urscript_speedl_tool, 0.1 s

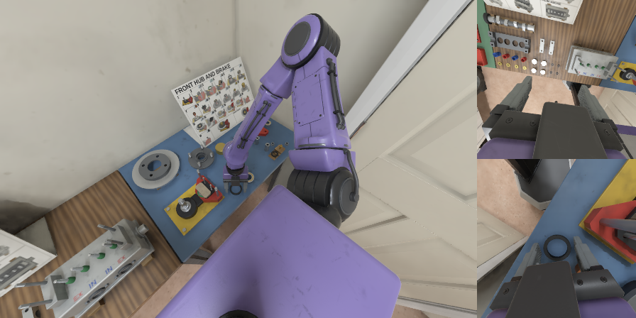R -12 644 276, 0 98 -21, -100 0 -1, 66. L -565 280 -121, 0 100 0, 70 0 72, 94. Base. Head -46 56. Camera 659, 0 83 56, 100 0 0

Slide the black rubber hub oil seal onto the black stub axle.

speedl(in_tool([0.000, 0.000, 0.000, 0.01, 0.00, -0.04]), a=5) # right
rq_move(183) # right
speedl(in_tool([0.000, 0.000, 0.000, 0.00, 0.00, 0.00]), a=5) # left
rq_move(0) # left
set_base([0.000, 0.000, 0.00])
set_head([0.00, 0.00])
